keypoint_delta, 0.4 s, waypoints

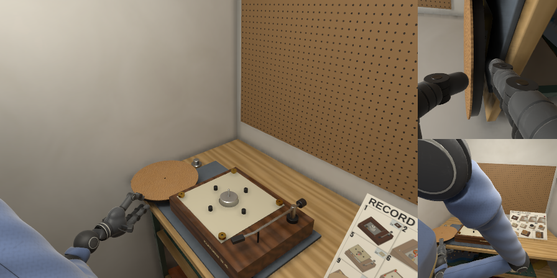R -310 751 875, 45 20 87, -9 98 -18, 26, tips 0 -33 173, 15 11 189, -15 18 190. Base. Camera 796, -2 47 88, 100 5 0

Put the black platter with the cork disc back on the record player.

R519500537501496501500505499t500499501i500507501m500500500 B500500500
